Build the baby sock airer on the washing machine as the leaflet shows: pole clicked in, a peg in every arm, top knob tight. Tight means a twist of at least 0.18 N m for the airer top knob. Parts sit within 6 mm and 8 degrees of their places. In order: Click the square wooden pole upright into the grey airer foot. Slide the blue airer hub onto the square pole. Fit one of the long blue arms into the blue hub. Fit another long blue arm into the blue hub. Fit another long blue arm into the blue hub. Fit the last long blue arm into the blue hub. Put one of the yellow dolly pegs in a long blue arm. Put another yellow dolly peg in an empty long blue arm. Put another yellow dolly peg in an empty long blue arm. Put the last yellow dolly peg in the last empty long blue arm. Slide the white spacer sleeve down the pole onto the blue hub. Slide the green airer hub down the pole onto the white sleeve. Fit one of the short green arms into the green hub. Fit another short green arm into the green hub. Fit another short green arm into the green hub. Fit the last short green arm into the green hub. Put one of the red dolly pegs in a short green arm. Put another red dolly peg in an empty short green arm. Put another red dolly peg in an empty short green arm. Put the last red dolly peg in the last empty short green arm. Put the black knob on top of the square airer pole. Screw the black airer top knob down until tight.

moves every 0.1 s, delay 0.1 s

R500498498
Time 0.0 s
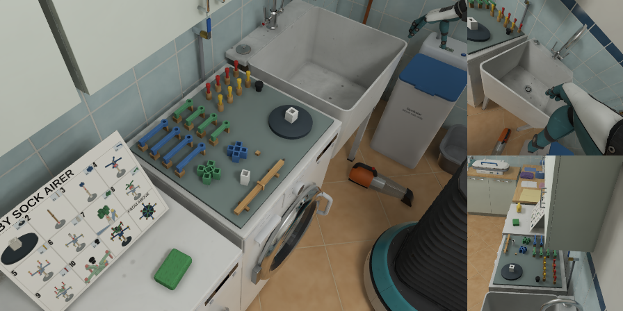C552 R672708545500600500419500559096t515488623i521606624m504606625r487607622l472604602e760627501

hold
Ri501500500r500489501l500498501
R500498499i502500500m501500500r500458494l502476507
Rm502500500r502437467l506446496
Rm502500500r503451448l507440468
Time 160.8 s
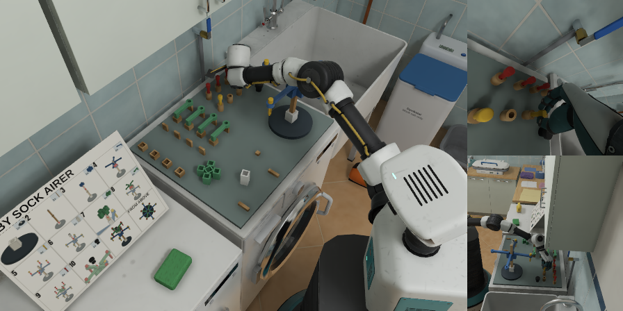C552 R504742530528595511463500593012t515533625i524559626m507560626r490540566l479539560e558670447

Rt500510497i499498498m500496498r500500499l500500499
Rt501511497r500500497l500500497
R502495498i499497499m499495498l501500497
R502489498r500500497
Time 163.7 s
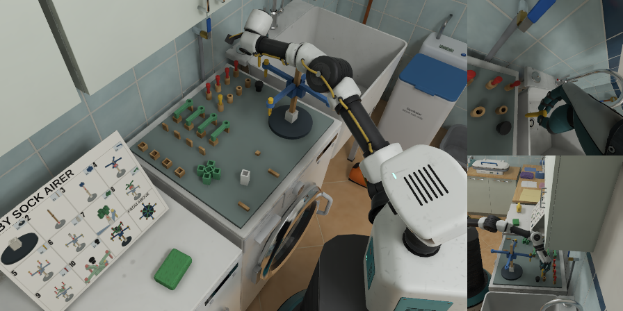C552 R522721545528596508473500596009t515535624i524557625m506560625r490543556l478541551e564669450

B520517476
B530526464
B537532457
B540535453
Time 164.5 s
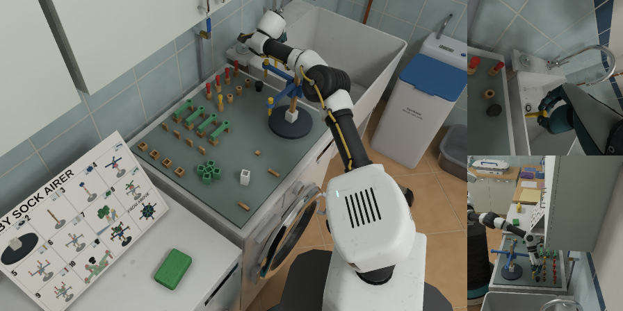C552 R539721541530595502494500600009t515535624i524557625m506560625r490543556l478541551e560669440

B512510485
hold
hold
hold
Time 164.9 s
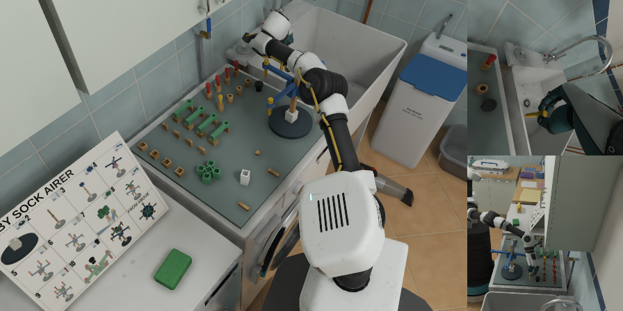C552 R544721540530595500499500600009t515535624i524557625m506560625r490543556l478541551e559669437

hold
hold
hold
hold
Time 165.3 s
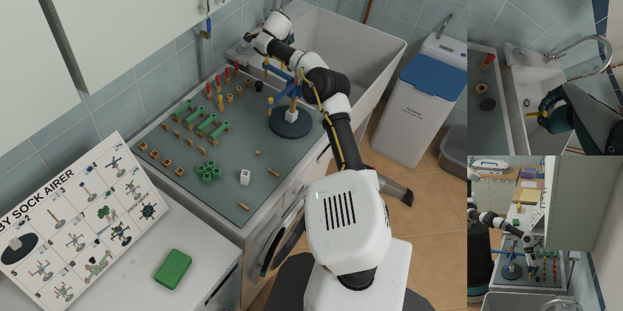C552 R544721540530596501499500600009t515535624i524557625m506560625r490543556l478541551e559669437

hold
R506489493500504501500
R511478489500508501500
R518467483499513502500
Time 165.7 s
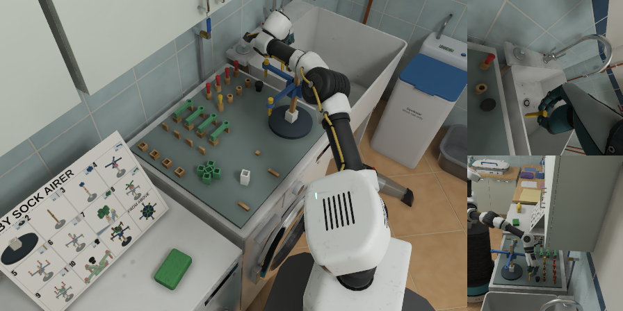C552 R544720539529596500501500600009t515535624i524557625m506560625r490543556l478541551e560668437

R524461479499516503500
R526457477500518503500
R528457475500518502500
R528460475500519502500
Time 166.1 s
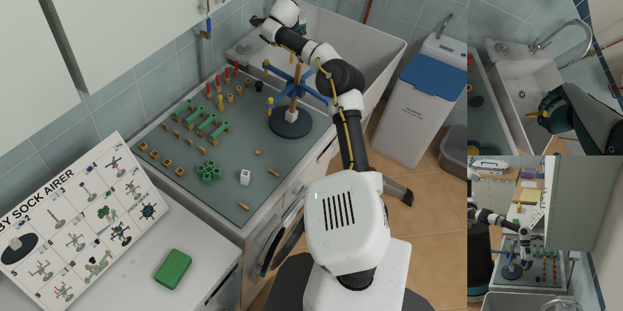C552 R552706533525597494521501598009t515535624i524557625m506560625r490543556l478541551e568661435

R527464475500519502500
R528468475500519501500
R529474476500519500500
R528486478500518500500
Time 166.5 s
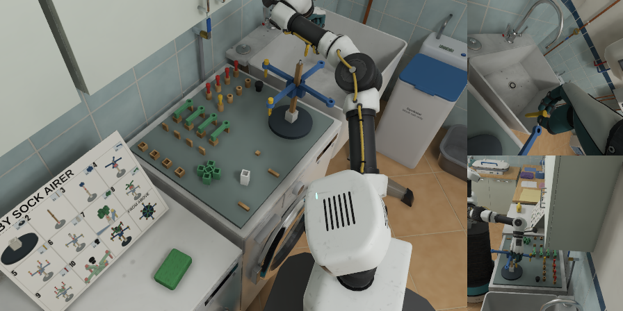C552 R563691524520597489545501589009t515535624i524557625m506560625r490543556l478541551e578656432

R525496480499517499500
R519502484499514499500
R512504489499509499500m499492496
R506503493499505499500
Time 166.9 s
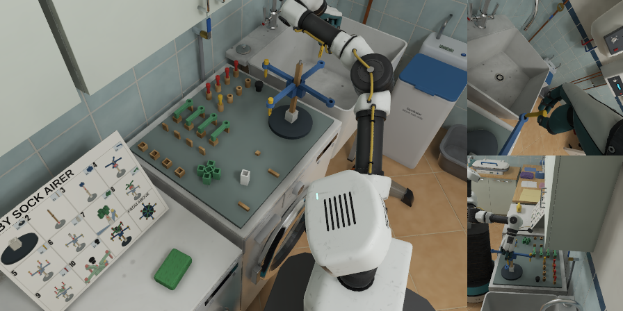C552 R573689517517597485565501576009t515535624i524557625m506560625r490543556l478541551e585656432

hold
hold
hold
R501498498
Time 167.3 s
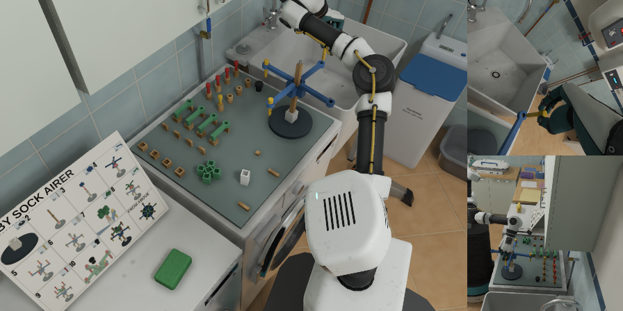C552 R574690516517597483568501573008t515535624i524557625m506559625r490543556l478541551e586657432

hold
R500500498501500502500
R500502498501500503500
R500504498
R501504498
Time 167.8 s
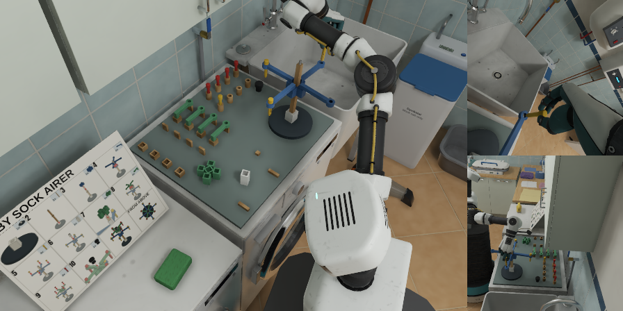C552 R574691516515598484568502573008t515535624i524557625m506559625r490543556l478541551e587658432

R501504498
R501504498
R501505497
R501505497
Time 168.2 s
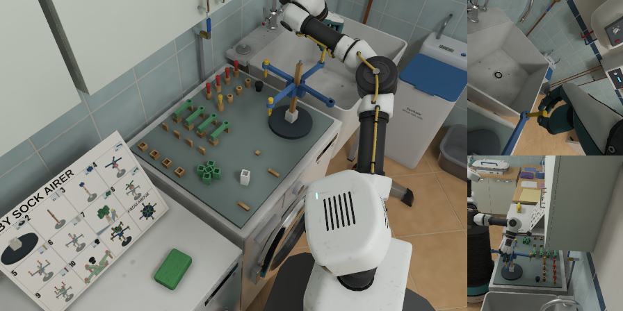C552 R574693516515598484568502573008t515535624i524557625m506559625r490543556l478541551e588659433

hold
hold
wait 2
R500498498
R500498499t499511496m500493497
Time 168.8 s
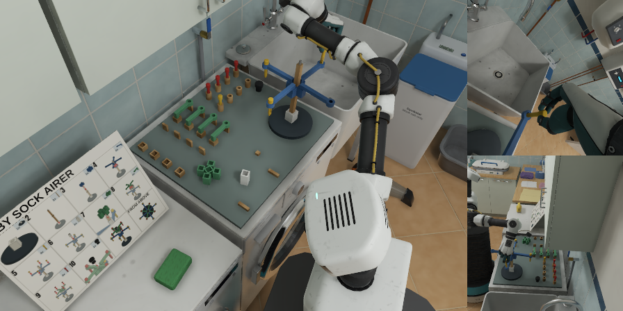C552 R574695516515598484568502573008t515535624i524557625m506559625r490543556l478541551e589660433

R500498499
hold
hold
hold
R501505498501500500500
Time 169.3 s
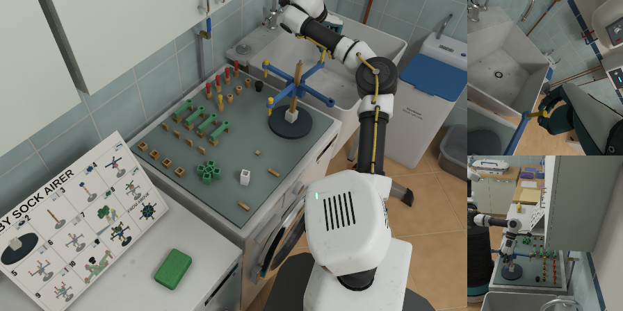C552 R573694516515598484568502573009t515535624i524557625m506560625r490543556l478541551e588660433

R501513498
R501519498501500501500
R501519497502500501500
R501517497
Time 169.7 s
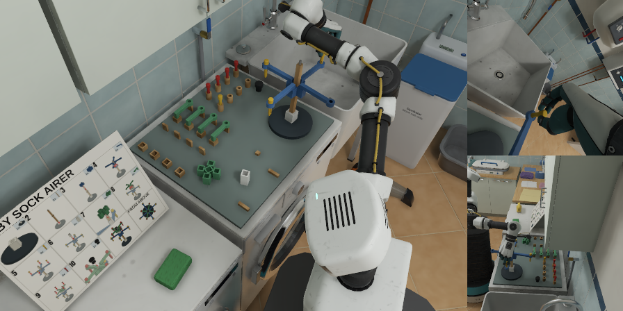C552 R573700516514598485568502573009t515535624i524557625m506560625r490543556l478541551e591663434

R501514497
R501510497
R500507497
hold
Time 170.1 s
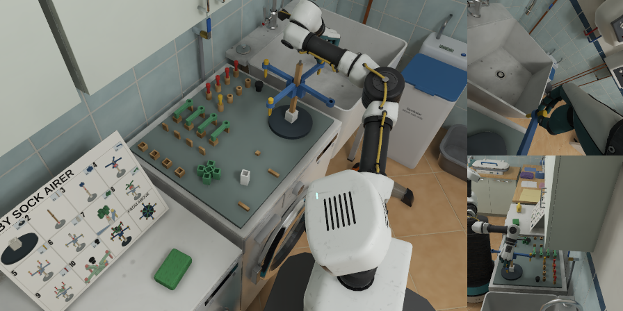C552 R573706516514598486568501573009t515535624i524557625m506560625r490543556l478541551e595670436

hold
hold
R501498498t500506499i499498500m500497499
Rt500499500i500499500m500499500
R501497498t500498500i500502500m500502500
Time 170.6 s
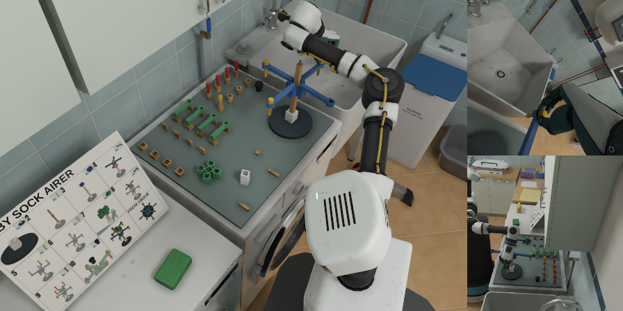C552 R573707516514598486568501573009t515535624i524557625m506560625r490543556l478541551e596671436

R501495498t500496500i500505500m500504500
R500487498t500490500i501512500m500511500r500499502l500499501
R498479498501498500500t500490500i500512500m500510500r500497503l501497503
R488477499501492501500m500506500r500498506l500498505
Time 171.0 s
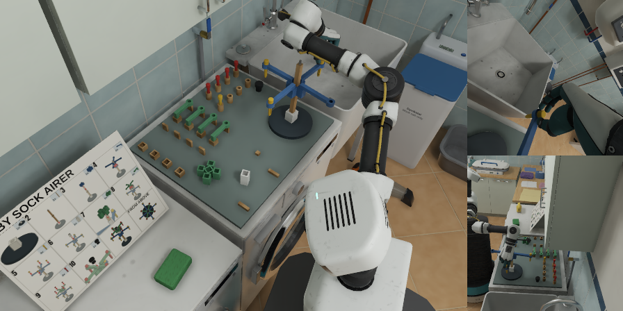C552 R573705516514598486568501573020t514529625i524563625m506565625r490543556l478541551e595669435

R478481499501486501500r500499504
R466487499501482502500l500500502
R459492499502481503500m501500500r500500502l501500502
R454495498502481503500
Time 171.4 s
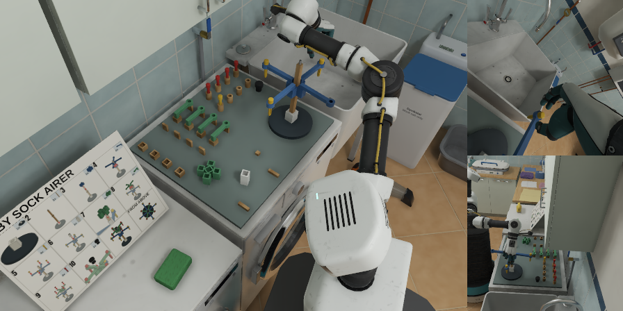C552 R565698517515598489555501584034t514522624i524571625m506571625r490540562l478539556e592662433

R451497497503480503500r500500502l501500502
R450498496503480503500r500500502l500500502
R449500495503480504500t501500500r500500502
R448503494503481504500r500500502l500500501
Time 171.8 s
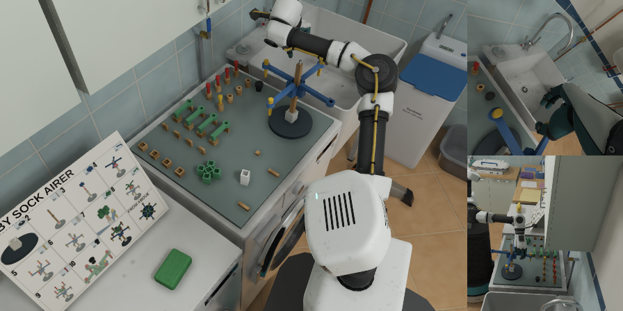C552 R545697517513599496530500595034t514522624i524571625m507571625r490540564l479539558e586655431

R447507494502481503500
R447513494502481503500
R448519494501482503500
R451525492500483502500
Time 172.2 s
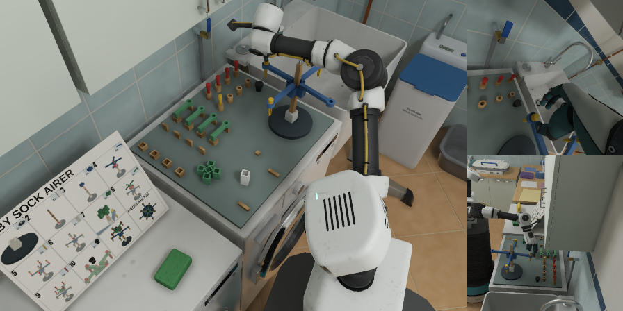C552 R524701515510599502504498600034t515522624i524571625m507571625r490540566l479539559e576650429

R453528491499485501500
R455530490499486501500
R456531490499487500500
R460532490499487500500
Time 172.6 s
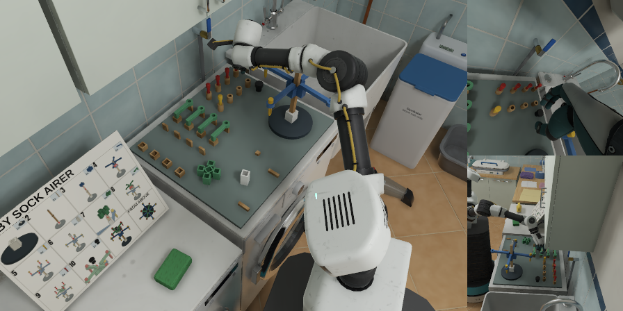C552 R504713512509600503482499598034t515522624i524571625m507571625r490540566l479539559e563650428

R463532490499488500500
R473528492499490500500
R483520495499492500500
R493510497500496500500
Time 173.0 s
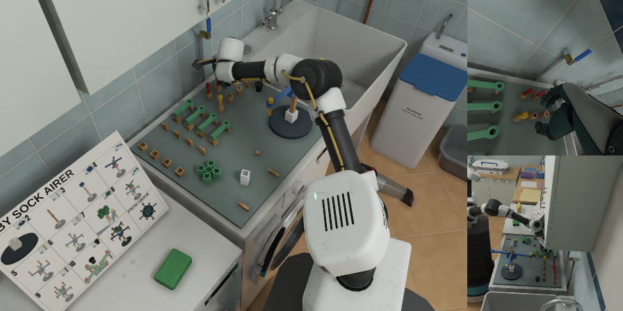C552 R489726509509600502466501594034t515522624i524571625m507571625r490540566l479539559e548654427

hold
hold
hold
R502507498
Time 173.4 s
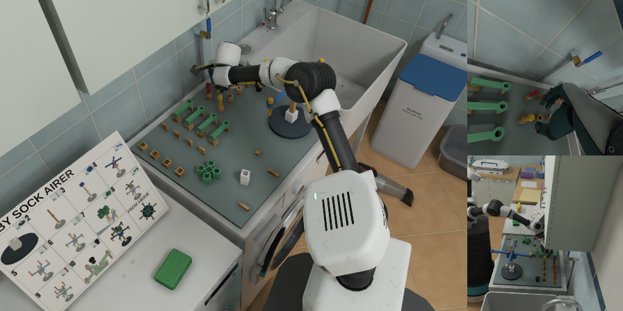C552 R487729508509600503463501593034t515522624i524571625m507571625r490540566l479539559e546655427

R502516497
R502522497
R501520498
R501518498
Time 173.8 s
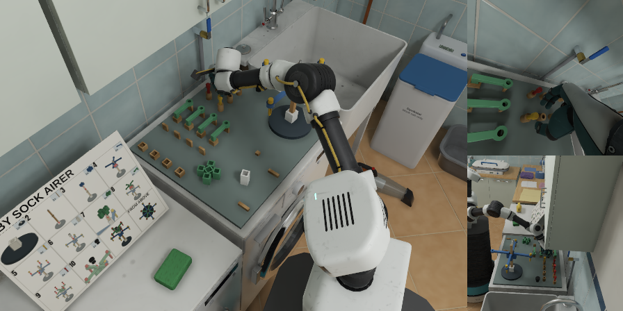C552 R487735508509600503463501593034t515522624i524571625m507571625r490540566l479539559e546657428

R501514498
R502508498
hold
hold
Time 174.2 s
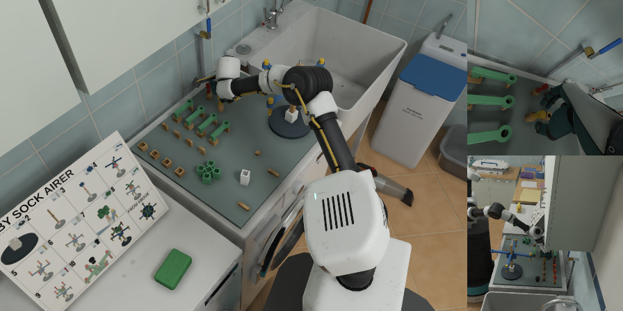C552 R487741508509600503463501593034t515522624i524571625m507571625r490540566l479539559e546660430

hold
Rt500505500i500496500m500495500
hold
Rt500505500i500496500m500495500
Rt500505500i500496500m500495500
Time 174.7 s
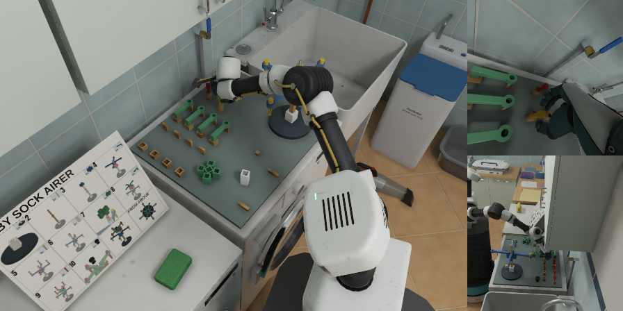C552 R487741508509600503463501593028t515526624i524568625m507567625r490540566l479539559e546660430

Rt500504500i500496500m500495500
Rt500504500i500496500m500495500
Rt500504500i500495500m500495500
Rt500504500i500495500m500495500
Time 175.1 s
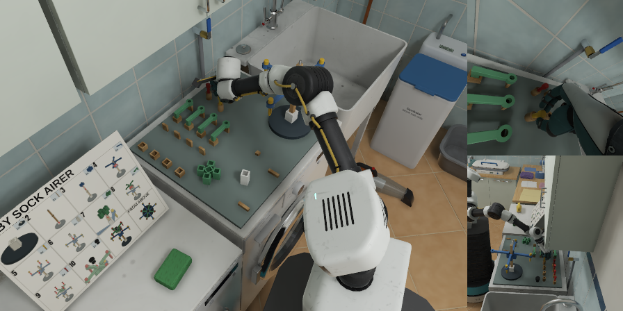C552 R487741508509600503463501593017t515531624i524564625m507561625r490540566l479539559e546660430

Rt499505500i500495500m500495500
Rt499500500i499500500m500494500
Rt500505498i499498499m499498499
Rt501510497i499497499m499498498r500500498l500501498
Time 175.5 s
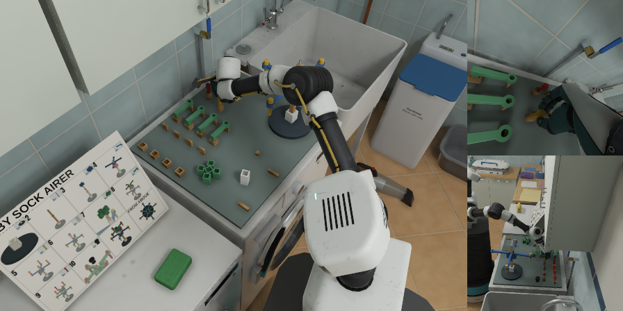C552 R487741508509600503463501593011t515532625i524560626m507556626r490540566l479539559e546660430

Ri500496499r500500497l501500497
Ri499494499m500498499r500500497l501501497
R501495498i499493498r500500497l501501498
R501489498t502508498r500500497l500500498
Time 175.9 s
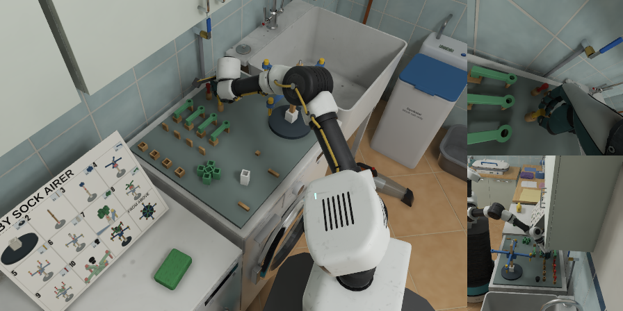C552 R487741508509600503463501593008t515535624i524561626m506556625r490540563l479539557e546660430

R501482498m500498499r500500497l500500498
R501477497r500500497l500500498
R502473497t502509497r500501497l500501498
R504469496i498493497l500501498
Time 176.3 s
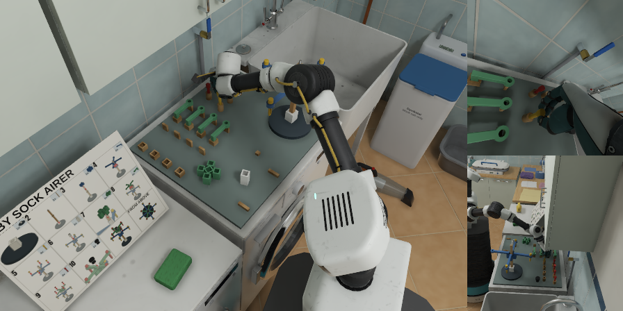C552 R487736508509600503463501593008t515535624i524560626m506555625r490540560l479540554e547658429

R509466494i498492497r500501498l500501498
R516466491
R520470490r499501499l500501499
R518476491t502510497
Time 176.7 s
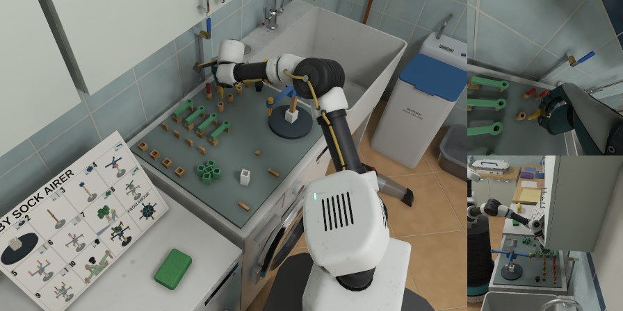C552 R490724507509600503463501593007t515535624i524561625m506555624r490541557l478541551e553652427

R511485494r499501499
Rt503510497i499491497r500501499
hold
Ri498491497
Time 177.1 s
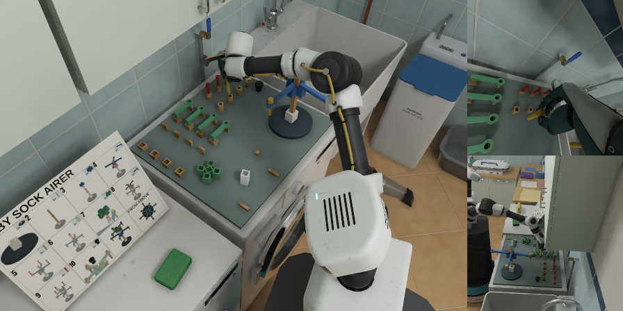C552 R495717505509600503463501593007t515536624i524561625m506555624r490542556l478542551e560649427

Rt503511497
hold
hold
R501495493501501500500
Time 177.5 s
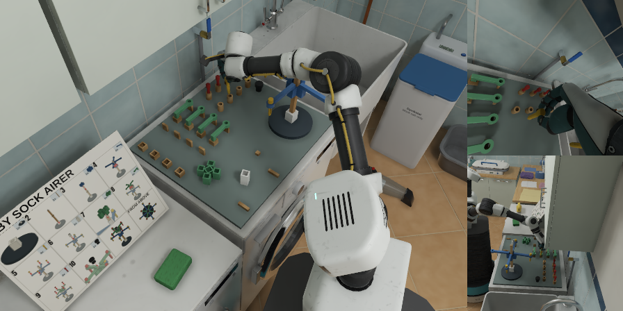C552 R495717505509600503463501593007t515536624i524561625m506554624r490543556l478542551e560649427

R501491488501503500500
R501488482501504501500
R500487479501505501500
R500489481501504500500
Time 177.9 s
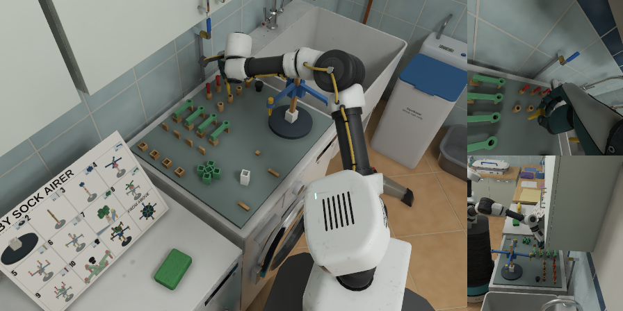C552 R495715501509600503466500594007t515536624i524561625m506554624r490543556l478542551e563647426

R500491486501503500500
R500495491
R501497496
hold
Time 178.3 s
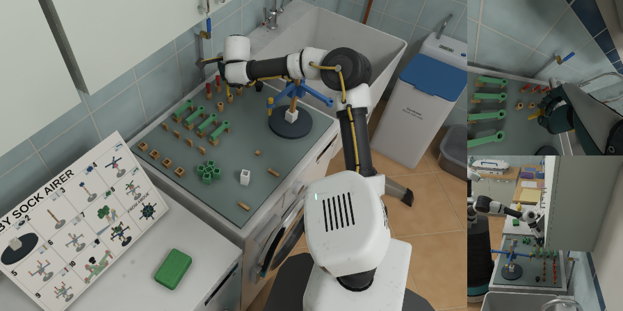C552 R495712496509600504470498595007t515536624i524561625m506554624r490543556l478542551e565644424

hold
hold
B500503498
B500512493
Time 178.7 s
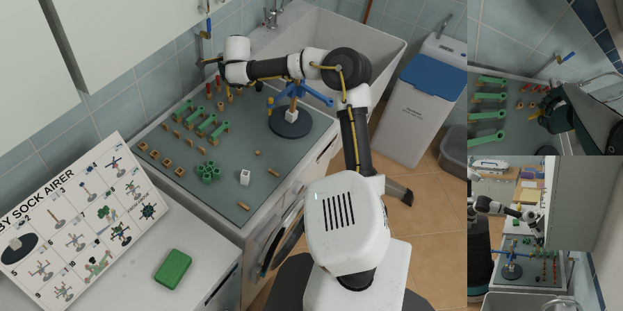C552 R495712496509600504470499595007t515536624i524561625m506554624r490543556l478542551e565644424

Ri498490497 B500525485
B499538477
B499548471
B500556466
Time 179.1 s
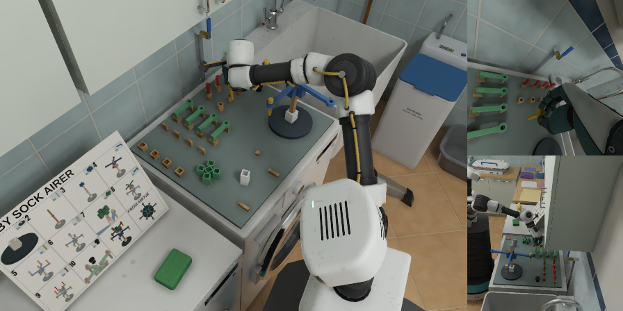C552 R499713490509600504474499597007t515536624i524561626m506554624r490543556l478542551e566644415

Rm500500501 B501560463
B500562461
B500561462
B500557465
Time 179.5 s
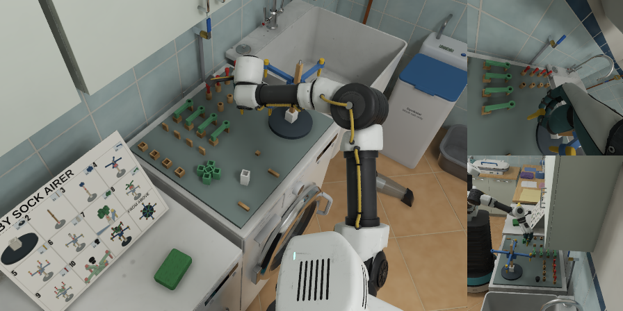C552 R508712472509600503485499599007t515536624i524561626m506555625r490543556l478542551e566644391

B500550469
B500541475
B500530482
B500516490
